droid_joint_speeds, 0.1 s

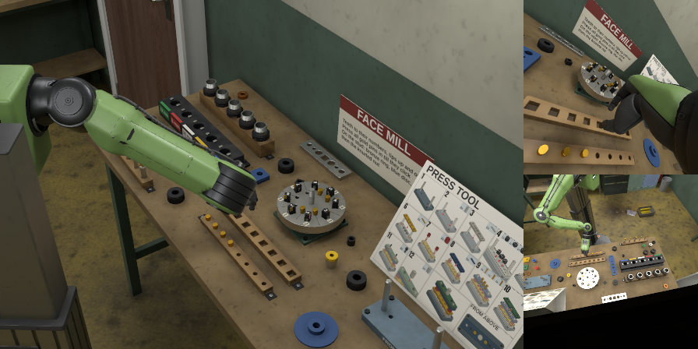R joints -42 63 126 -92 111, 252 -480 922, -4 -22 -97, 31 -93 20, 12, tips 15 28 125, 15 66 126, 6 43 74, -10 40 66. Torso joints 802. Base. Camera -1043 -579 2063, 78 3 -62, 4 -100 -1

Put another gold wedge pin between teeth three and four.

[-0.33, -0.15, -0.14, 0.69, 0.29, 0.88, 0.000, 0.000, 0.000, 0.000, 0.000, 0.000, 0.000, 0.000, 0.000, 0.000, 0.000, 0.000, 0.000, 0.000, 0.000, 0.00]
